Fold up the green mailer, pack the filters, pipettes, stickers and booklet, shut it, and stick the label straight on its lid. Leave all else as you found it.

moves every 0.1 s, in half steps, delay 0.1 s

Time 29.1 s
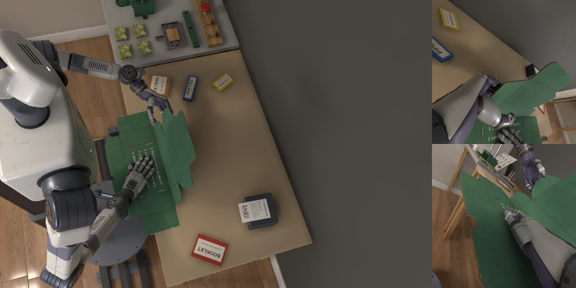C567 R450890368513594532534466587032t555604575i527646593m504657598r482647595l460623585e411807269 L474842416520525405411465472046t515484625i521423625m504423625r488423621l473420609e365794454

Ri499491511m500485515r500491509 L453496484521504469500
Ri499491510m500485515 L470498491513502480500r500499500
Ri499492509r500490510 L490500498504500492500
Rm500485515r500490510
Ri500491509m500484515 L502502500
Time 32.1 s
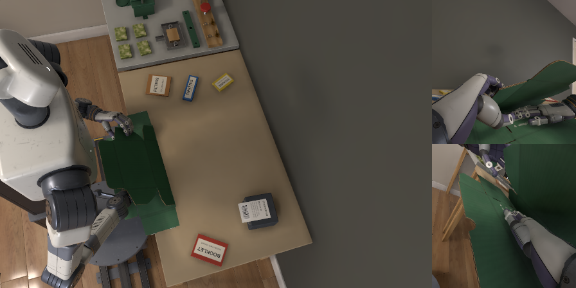C567 R450889369514594533534465587030t555604575i527643597m505654601r482644598l460623585e412807269 L435857405557537427429566478046t515484625i521422625m504423625r487422622l473420609e346800404

Rr501489510 L553450518482502541500e477480537
Rr501490510 L555454520480502541500r500499500e484484555
L559460522479502539500e495488578
Ri499491509 L563466526477502539500m500500501
Rr500491509 L565474528477502539500m500499500
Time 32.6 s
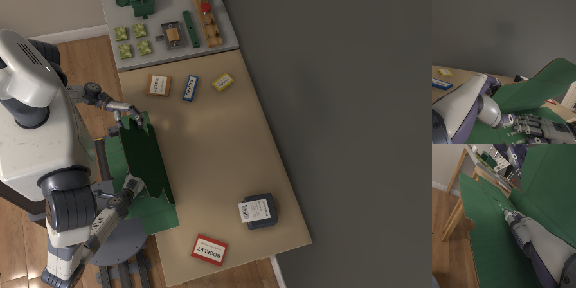C567 R450889369514593533534464587030t555604575i527643597m505654602r483644598l460623585e412807269 L448846409541542419410533472046t515484625i521422625m504424625r487422622l473420609e342796417

Rm500480517 L565482532477500539500
Rr500492509 L563490536475500537500
Ri499492509 L559496540475500533500
Rr500492508 L552502544477498531500
Rr500493508 L546506550479498529500
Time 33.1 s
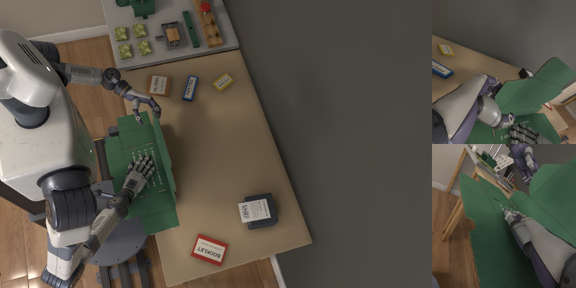C567 R450889369514593533534464587030t555604575i527643597m504654602r482645598l460623585e412807269 L464841417526535410404495471046t515484625i521422625m504423625r487422622l473420609e353794444

Ri499492508 L540510557479498529500
Ri499493508 L532512567479498525500
Ri499492509 L519514579483496517500e541494534
Rr501491508 L508512566492498510500
Ri499492508r501493507 L503506534
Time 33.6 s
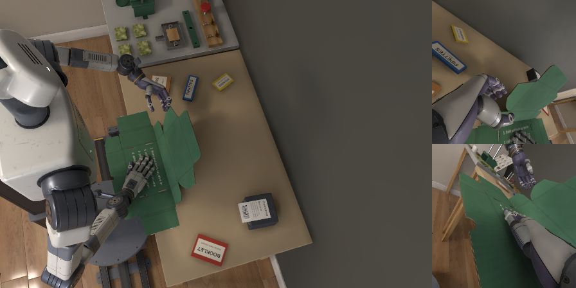C567 R450889369514593533534464587030t555604575i527643597m504654602r482645598l460623585e412807268 L473843433521524405409468472046t515484625i521422625m504423625r487422622l473420609e367793457

Ri499491509r501493507 L502502508500500502500
Ri499492507m500480517r500493506
Rr500493505
Rr500494505
Rr500494504
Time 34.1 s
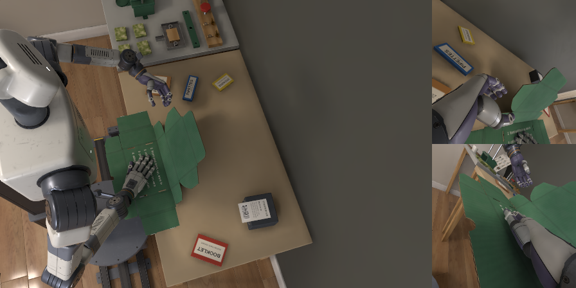C567 R450889369514593533534464587029t555604575i527643597m504653602r482644599l460623585e412807269 L473844437521523405410466472046t515484625i521422625m504423625r487422622l473420609e368792458

Rr500494504 L502502500
Ri499492507r501493505
Rr501494505 L502502500
Ri499492508 L502502500
Ri499491509r501494506
Rr500496505
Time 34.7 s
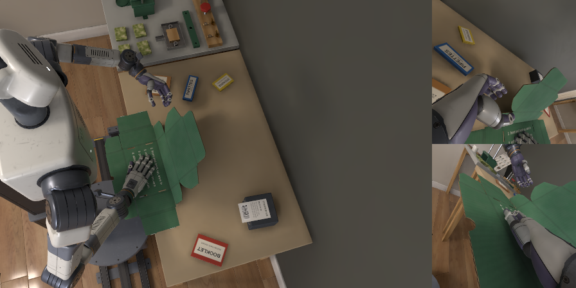C567 R450889369514594533534465587030t555604575i527643596m504654601r482644597l460623585e412807269 L473844437521523405410466472046t515484625i521422625m504423625r487422622l473420609e368792458

Rr500495507 L496500500t500495500i500505500m500504501r500505500l500504500
R498522494r500495506 L460500495
R500512496r501494506 L420502487t500495500i500505500m500505500r500505500l500504500
R500506498i499491509m500479518r501493507e428494551 L397502480504500494500t500495500i500505500m500506500r500505500l500504500
R500502500i499492508e432492552 L399502478513502486500t500495500i500505500r500504500l500504500
R500498500i499494506m500483515e440492546 L419504477521504479500t500492498i500504499m500502499l500504500
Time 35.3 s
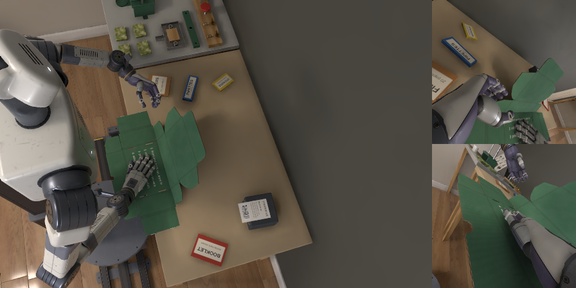C567 R450888369513594532534466588026t555604575i527640600m505651605r483641601l460623585e407806271 L459845435521524405410468472034t515478625i521429625m504429625r487428622l473425609e357788455

R500494500m500484513r500499502e449490540 L441504478527506473500t500499500i500501500m500501500
R502488500i500499501m501488510r500502499e453490534 L457504478529506469500
R502482500494500504500i500504496m500491507r499506495e459488529 L465504481531506467500t500502501
R500474498498500502500i501508493m500495504r499506494e463488521 L467506481531504467500
R500468498498498500500i501507493m500498501e470488511 L469506481531504467500
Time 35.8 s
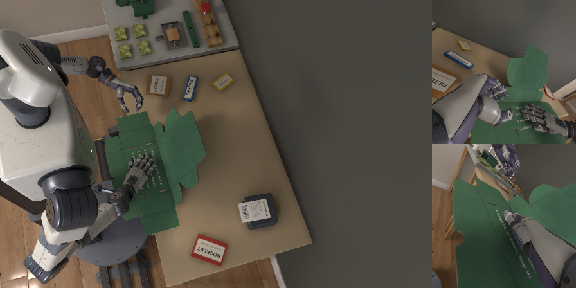C567 R451883370511595529534469589019t556604575i526636604m505640615r483641602l460623585e398804276 L443846430525540412404498471028t515475625i521431625m504432626r487431622l473429609e342787441

R508468492496492500500m500510492e490494498 L467506479531506467500
R521472485492486502500i500502497m500514487e515502485 L469504481531506469500
R527474479490480502500i500503497m500512488r500500499e537508471 L469506481531506469500
R531476477488478502500e551512464 L469508479533506467500
R529480477488478502500i500502497m500503497e555512466 L469508477533506467500
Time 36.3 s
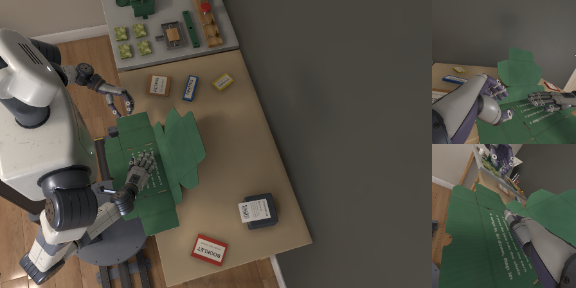C567 R454875367508596525526473593027t555604575i527642599m505650605r482644598l460623585e398803274 L435848425536555424408533480028t515475625i521431625m504432626r487431622l473429609e336789425

R529482477488478500500i500502498e555510472 L467508475531504467500
R529484477488476500500i500499500e555510478 L467508469531504469500
R531486475488476502500i500499501 L467512459531506469500
R531486475488476502500 L468514447531506469500
R531486475488476502500 L468518435531506467500e496494450
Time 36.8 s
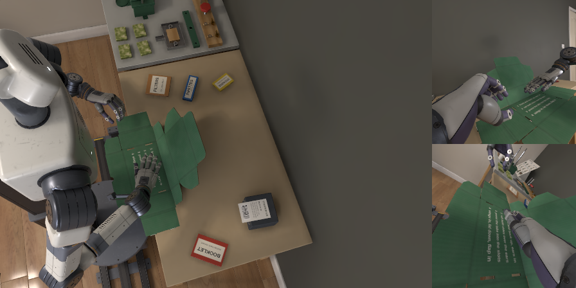C567 R461871360504599516506484599030t555604575i527643597m505654602r482645597l460623585e412806267 L427850418550562440422562498028t515475625i521431625m504432626r487431622l473429609e334790409

R529484477488478502500 L467522423531506467500e491488460
R529486477488478502500 L465524417531506467500e489486468
R529486477488476502500 L465524413531506467500e493486466
R529486477488478502500 L469522419531506471500e499492462
R518490487492486502500 L482514447521504483500e503496472
